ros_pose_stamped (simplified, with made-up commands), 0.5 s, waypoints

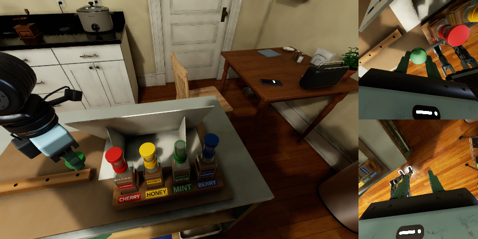R 360 -442 321, 0 0 -100, -17 -98 0, 49. L 357 252 249, 0 -1 -100, -59 -81 1, 40. Base. Head -1 45. Camera 165 -1 574, 71 -1 -71, -2 -100 0
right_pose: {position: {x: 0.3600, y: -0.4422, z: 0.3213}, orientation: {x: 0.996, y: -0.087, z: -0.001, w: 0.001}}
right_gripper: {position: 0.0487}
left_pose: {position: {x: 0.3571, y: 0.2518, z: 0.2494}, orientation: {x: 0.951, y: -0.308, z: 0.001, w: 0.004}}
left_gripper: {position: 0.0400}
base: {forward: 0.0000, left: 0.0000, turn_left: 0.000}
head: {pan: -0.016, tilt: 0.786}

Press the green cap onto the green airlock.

right_pose: {position: {x: 0.3600, y: -0.4423, z: 0.3213}, orientation: {x: 0.996, y: -0.087, z: -0.001, w: 0.001}}
left_pose: {position: {x: 0.3564, y: 0.1276, z: 0.3000}, orientation: {x: 0.988, y: -0.154, z: 0.000, w: -0.001}}
left_gripper: {position: 0.0258}
base: {forward: 0.0001, left: 0.0001, turn_left: 0.000}
